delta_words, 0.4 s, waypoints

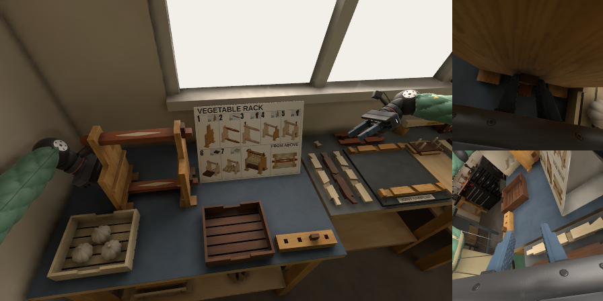R 482 499 569, -82 43 -37, -12 50 86, 40. L -388 638 445, 54 84 8, 15 0 -99, 25. Camera 711, 2 72 69, 100 -2 0

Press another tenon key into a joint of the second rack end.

R right 0 tipaway 0 L down 10 close 25
